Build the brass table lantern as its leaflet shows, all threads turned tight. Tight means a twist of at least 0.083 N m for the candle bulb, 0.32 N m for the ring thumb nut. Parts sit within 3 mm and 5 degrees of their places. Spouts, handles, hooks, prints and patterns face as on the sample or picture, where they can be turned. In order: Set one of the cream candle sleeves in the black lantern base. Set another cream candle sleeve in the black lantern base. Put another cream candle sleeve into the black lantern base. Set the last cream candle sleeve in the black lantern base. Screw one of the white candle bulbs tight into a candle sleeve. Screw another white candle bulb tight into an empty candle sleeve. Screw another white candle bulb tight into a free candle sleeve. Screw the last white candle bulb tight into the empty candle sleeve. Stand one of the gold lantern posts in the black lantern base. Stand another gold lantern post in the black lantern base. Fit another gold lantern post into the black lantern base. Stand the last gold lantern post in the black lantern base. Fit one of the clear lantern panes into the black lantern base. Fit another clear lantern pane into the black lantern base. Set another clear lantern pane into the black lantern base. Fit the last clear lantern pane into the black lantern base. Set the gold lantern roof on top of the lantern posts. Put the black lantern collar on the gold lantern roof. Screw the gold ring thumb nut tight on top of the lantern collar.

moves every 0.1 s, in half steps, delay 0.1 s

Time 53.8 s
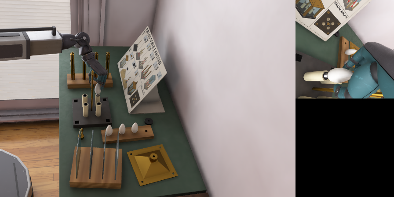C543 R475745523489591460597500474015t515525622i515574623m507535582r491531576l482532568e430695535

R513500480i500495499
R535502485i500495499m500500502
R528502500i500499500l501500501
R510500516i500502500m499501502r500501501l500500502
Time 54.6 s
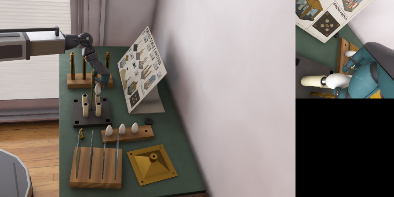C543 R479745526489591460597500474018t514520623i515570622m506537586r491531578l481532570e435695537

R491502519t503506499
R470500514t502505499
R476500498t500501500
R495500483t499499500m500500501
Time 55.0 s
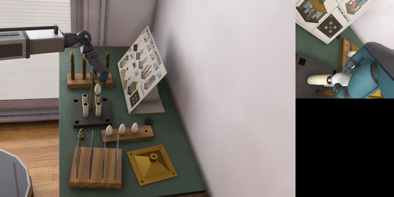C543 R476745528489591460597500474013t517526621i515571623m506537586r491531578l481532570e432695539

R500502476
R496502473
R491502476i500497500
R489502480
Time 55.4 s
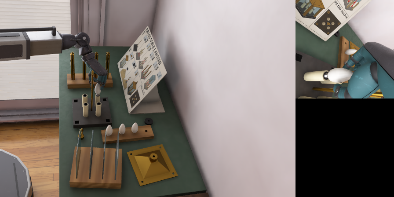C543 R475745523489591460597500474015t516525622i515574623m506536586r491531578l481532570e431695535

R492502487i500496500
Ri500495500
hold
hold
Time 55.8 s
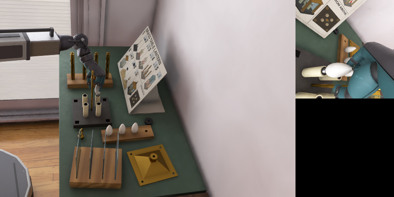C543 R474745522489591460597500474015t516525622i514573623m506536587r491532578l481532570e430695534

R522500491i501495500
R539498486502500502500
R527498498i500499500
R508500515i500502500l501501501
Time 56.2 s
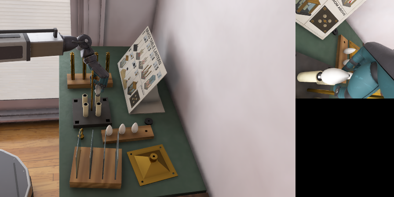C543 R479745521488591461597502474014t514523622i515568623m506536587r491532578l481532570e435694533

R503500523
R507500523t502502500i500502500
R511500520
R511500520t503504500
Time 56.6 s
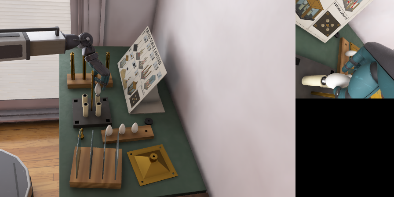C543 R479745525488591461597501474018t514521622i515570623m506537587r491532578l482532570e436695537

R491500519
R470500514t502505500
R476500496t500501500
R495500483t499499500
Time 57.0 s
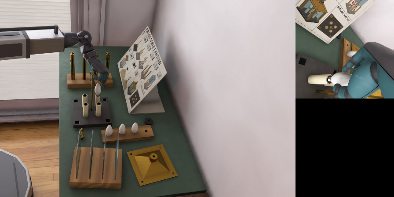C543 R476745528489591461597501474014t516526622i515572623m506537587r491532578l482532570e432694539

R500502476
R496502473
R492500474i500497499
R491500478i500496499
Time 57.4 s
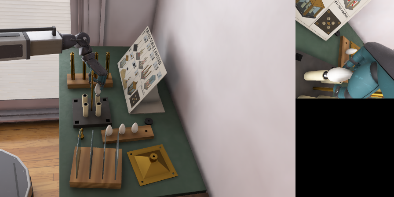C543 R475745523488591461597501474016t515524622i515573623m506537587r491532578l482532570e431694534

R513502480
R535502483
R528500500
R509500518i500501501
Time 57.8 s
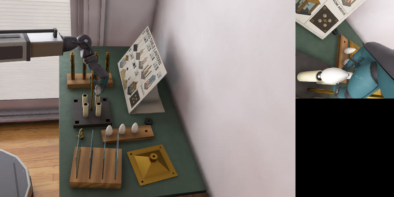C543 R479745520488591461597502474015t514523622i515569622m506537587r491532578l482532570e435695533

R503500523
R505500521i500501500
R511500520t503503499
R511500520t503504499
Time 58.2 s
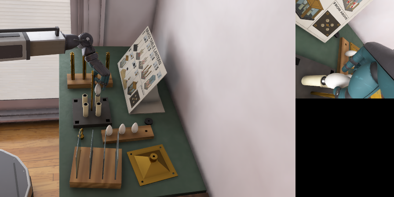C543 R479745525488591461597501474018t514520623i515571623m506537587r491532578l482532570e436695537

R491502519t503506499
R470502514
R476500498t500501500
R493500483t499499500
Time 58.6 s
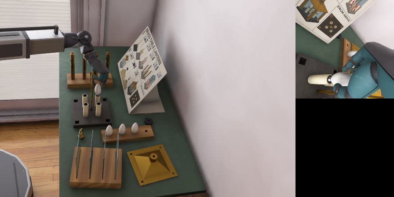C543 R476745528489591461597501474014t516526622i516572623m506537587r491532578l482532570e432695539

R500500476
R498500473
R492500474i499496499
R491502478
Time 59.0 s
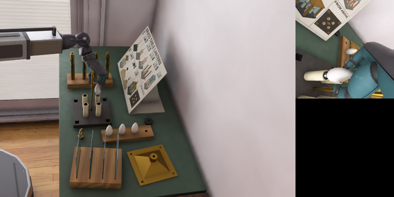C543 R475745523488591461597501474015t515525622i515573623m506537587r491532578l482532570e431695534

R513502480i500496499
R535500483
R529500498i500501500
R508500515
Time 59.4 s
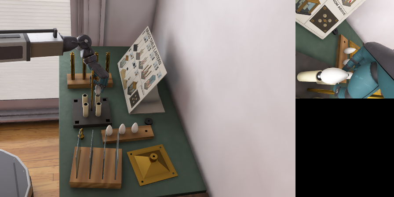C543 R479745520488591461597502474014t514524622i515569622m506537587r491532578l482532570e435695532

R500500524i500502501
R507500523
R513500520
R511502520t503504500
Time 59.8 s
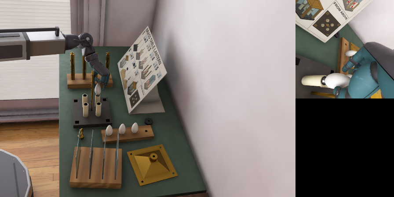C543 R479745525488591461597501474018t513520622i515571623m506537587r491532578l482532570e436695537

R489502519
R470500514t502505500
R476500496t500501500
R495500481
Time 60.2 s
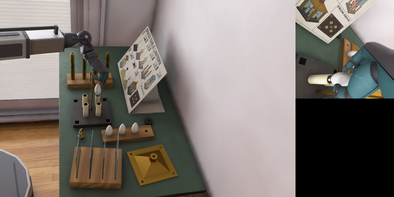C543 R476745528489591461597501474014t516525622i515572623m506537587r491532578l482532570e432695539

R500500476t499499500
R496502475
R491502476i500497499
R489500478i500496499
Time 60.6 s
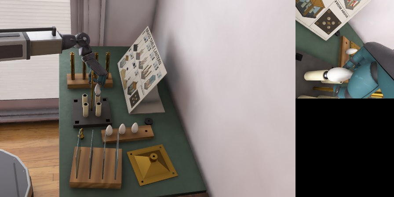C543 R475745523488591461597501474016t515525622i515574623m506537587r491532578l482532570e431695534

R492500487
hold
hold
hold
R524502491498500500500
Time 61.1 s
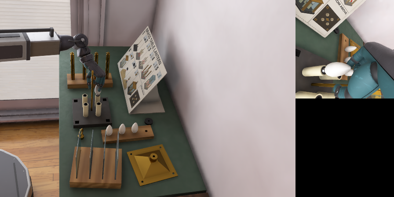C543 R473745521488591461597501474014t515525622i515570622m506537587r491532578l482532570e430695533

R540502488
R528502500i500501501
R508500515500500498500
R503500523
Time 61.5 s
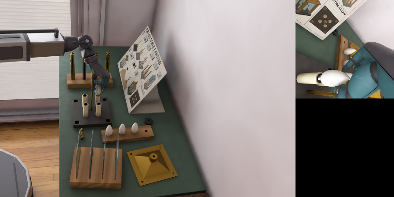C543 R479746522489591460597501474016t513522622i515571623m506537587r491532578l482532570e434695534

R506500525
R511500522t503503499
R511500520t504505499
R491502519t503506499
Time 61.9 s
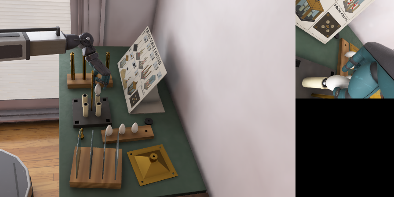C543 R480745526489591460597500474018t515521622i515571623m506537587r491532578l482532570e436695538

R470502514t502506499
R476500498t500501500
R495500483t499499500
R500500476
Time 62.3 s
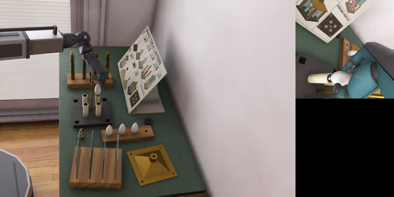C543 R476746527489591460597500474014t516525622i515572623m506537587r491532578l482532570e432695538

R496500473
R492500474
R491502478i500497499
R513502482
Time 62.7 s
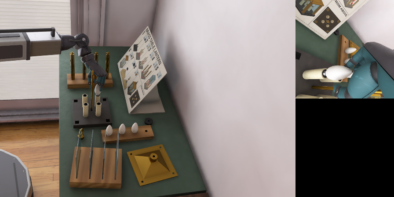C543 R474746522489591460597500474015t515524622i515571623m506537587r491532578l482532570e430695534

R535500485
R529500498i500501500
R510500516
R503500523
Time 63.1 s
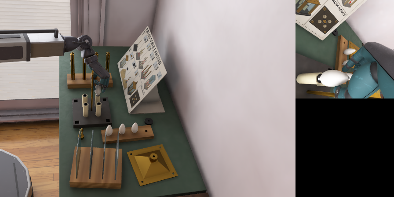C543 R479746522489591460597500474016t513522622i515570623m506537587r491532578l482532570e434695534

R505500523
R511502522t503504500
R511502520
R491500519t503506499
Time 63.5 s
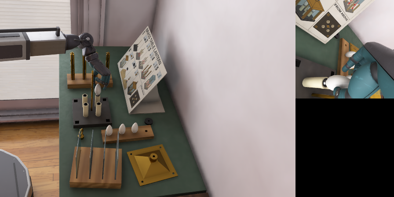C543 R480746526489591460597500474018t514521623i515571623m506537587r491532578l482532570e436696538

R470500514t502506499
R476500498t500501500
R495500483t499499500
R500502476
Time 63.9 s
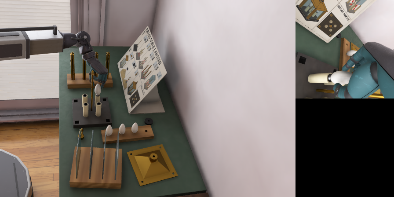C543 R476746527489591460597500474014t516525622i516573623m506537587r491532578l482532570e432695538

R498502473i499498500
R492500474
R491500478i500496500
R513500482i500497500
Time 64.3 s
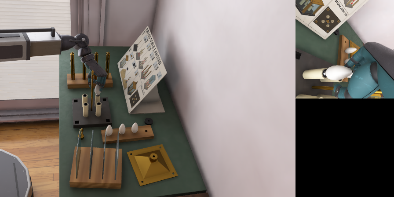C543 R474746522489591460597500474015t515525622i515572623m506537587r491532578l482532570e430695534

R535500485
R529502498i500501500
R510502516i500501500
R503500523
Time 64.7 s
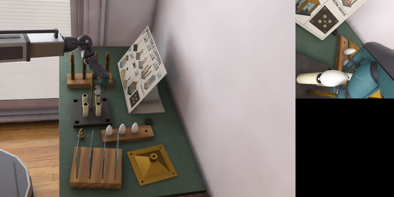C543 R479746521489591460597500474016t513523622i515570623m506537587r491532578l482532570e434696534

R505500523
R511500522t504503500
R511500520t504504500
R491502519t504506499
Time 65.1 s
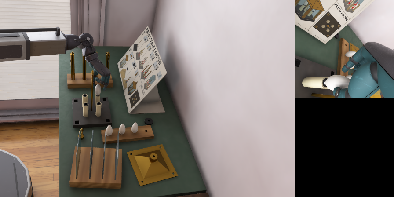C543 R480746526489591460597500474018t515521623i515570623m506537587r491532578l482532570e436696538

R470502514t502506499
R476500498t500502500
R495500483t499499500
R500500476
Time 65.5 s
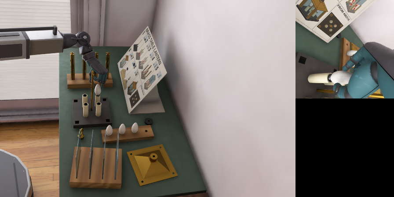C543 R476746527489591460597500474014t516525622i515573623m506537587r491532578l482532570e432696538

R496500475t499499500
R491500476i500497500
R489502478i500496500
R494500487
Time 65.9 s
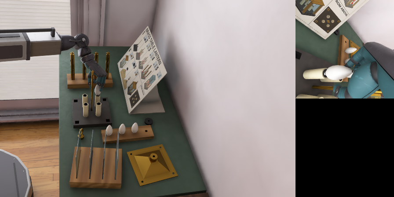C543 R474746522489591460597500474015t515524622i515573623m506537587r491532578l482532570e430696534

R499500496
Ri500497499
Ri500497499
R504500499
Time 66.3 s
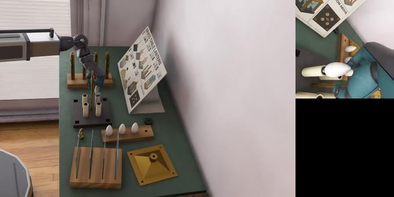C543 R474746521489591460597500474014t515524622i515570623m506537587r491532578l482532570e429696533

R521500493
R538500492502502502500
R528502502i500502501
R510502516500500500500
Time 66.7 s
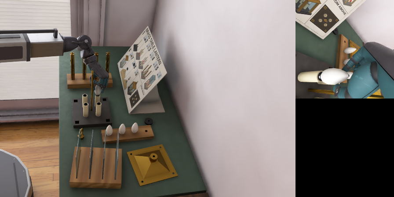C543 R479746521487591461596502473015t514523622i515569623m506537587r491532578l482532570e435695533

R503500523
R505500523
R511500520
R513502518t503505499
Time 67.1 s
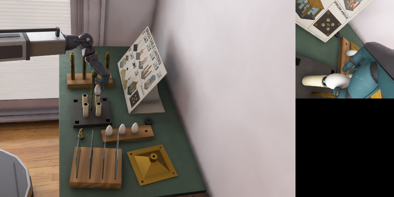C543 R479746525488591461596501473018t514520622i515571623m506537587r491532578l482532570e436696537

R500502512t503506499
R486500502500496500500t502506499
R483500489500480500500
R489500480500464500500t499499500
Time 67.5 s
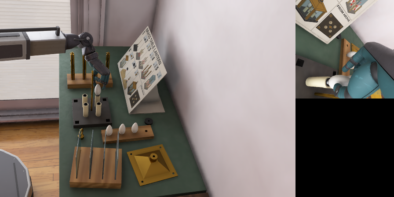C543 R478746526491591460598501480013t516526622i515571623m506537587r491532578l482532570e433696537

R494500485500464500500
R497500493502476500500
R500500498502488500500
hold
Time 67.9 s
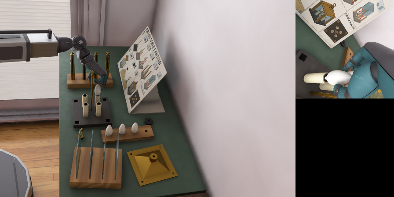C543 R477746524499591459600501499014t515524622i515571623m506537587r491532578l482532570e428695530

hold
R502502498t499501500i500495499
R502504498t500504500i501492499
R502502500i501494499
Rt500499500i500503500
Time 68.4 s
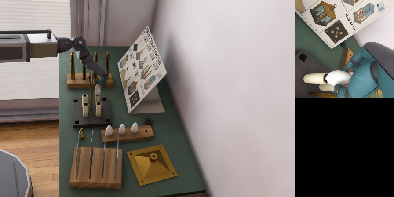C543 R477747524499591459600501499011t515526622i515567623m506537587r491532578l482532570e428696530

Rt500505499i500497500m500499499r500499499l501500500
Rt501511497i501491498m500498496r500499496l501499497
R502500498t502515496i502486497l502499496
Rm501498496r500499496l502499496
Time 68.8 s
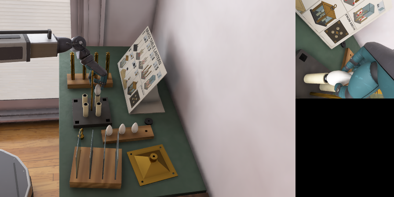C543 R477747524499591459600501499008t515527622i515566622m506535584r491531576l482531567e428696530

R502500498500506500500t502514496m501498496r500499496l502500496
R502500500500512500500m500498496r500499496l501499496
R504500501500518500500i502487498m500499496r500499496l501499496
R504500499500522500500m500499496r500499496l501499496
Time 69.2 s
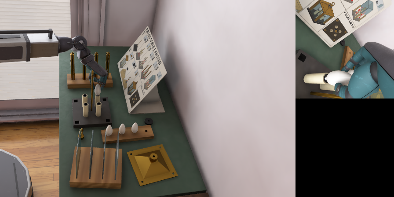C543 R477746524495591459600501491007t515528622i516566623m507533579r491530572l483530562e429696532

R504500499500524500500m500499496r500499496
R504500501500526500500m500499496r500499496l500500498
R504500501500526500500t502515495i501488497m500499496r500499496
R502500498500524502500
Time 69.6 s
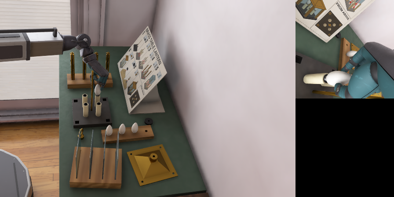C543 R477746524488591461596501472006t515527622i516565623m507532574r492528568l483530558e434696536

R502500498500524502500m500500497r500500496l500501499
R504500501500526500500
R504500501500526500500
R502500498500524502500m500501498r500501497
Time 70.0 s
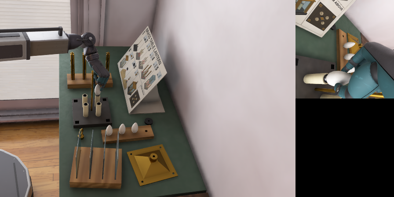C543 R477746524481591464589501454006t515527622i516565623m507532572r492528565l483531557e439696540

R504500499500524502500
R504500501500524500500
R502500500500524500500
R502500498500524500500
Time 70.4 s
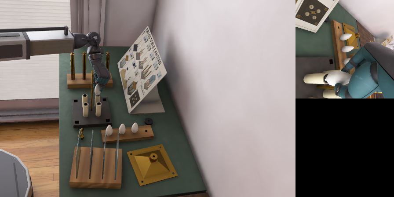C543 R477746524474591468579501438007t515527622i516565623m507533570r492529564l483531557e444696543

R504500499500524500500
R504500499500526500500
R504500499500526502500
R504500499500524502500
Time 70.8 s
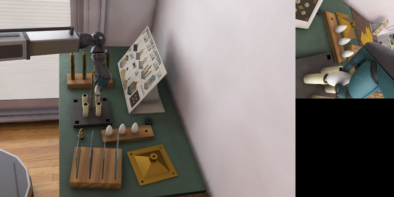C543 R477746524468591474565501424007t514527622i516565623m507533570r492529564l483531557e450696544

R502500498500524500500
R502498498500526500500
R504498499502526500500
R504500499502524500500
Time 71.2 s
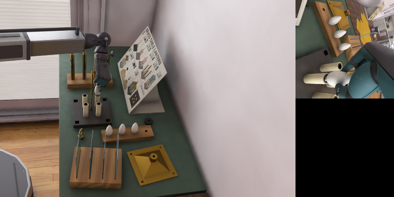C543 R478746524464591480550501413007t513527622i516565623m507533570r492529564l483531557e456696545

R502500498500524502500t505515495
R500500498500526502500
R500500498500526500500
R500500498500524500500
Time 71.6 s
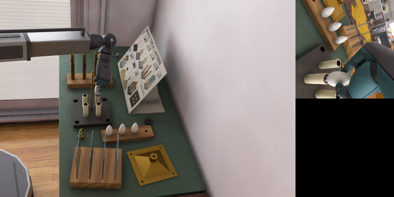C543 R478746524461591487532500405006t513528621i516565623m507533570r492529564l483531557e462696545

R502500498500518502500
R502500498500512502500t506514496
R500500498500508500500
R500500500500508500500
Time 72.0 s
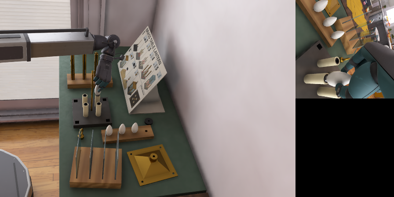C543 R478746524460591491522500403006t513528621i516565623m507533570r492529564l483531557e465696544

R500500500500510500500
R502502500502508500500
hold
R500500500500502500500t507515495i501489497
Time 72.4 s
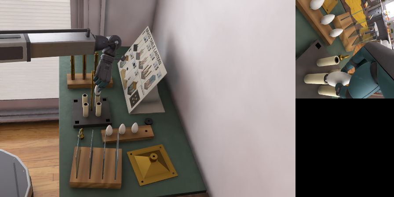C543 R478746524460591494518501402006t513528621i516565623m507533570r492529564l483531557e467696544

hold
hold
R502502500t505511497i501492498r500500499l501500500
R502504500t501504499i500497499l501500500
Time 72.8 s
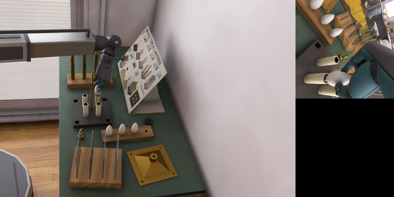C543 R478746524460591493517501402006t514528621i516566623m507533570r492529564l483531556e467696544

Rt500499500i500499500r499500500l500500501
Ri500499500r499500500l500500501
R500500498502494498500t500499500i500499500r500500499
R500498500503484496500t500499500i501500500r500500499
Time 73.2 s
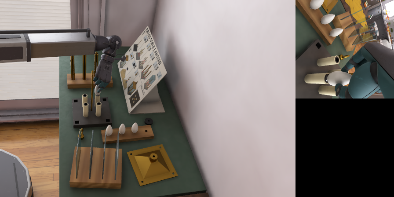C543 R478746524460592493519501402009t514526621i516567623m507533570r492529564l482531557e466696544

R498498500503472494500t500497500i500502500
R498500502503464494500t501496500i500504500
R498500502503462494500t501497500
R498500500503460492500t501500500i500503500m500500505r500500503l500500505
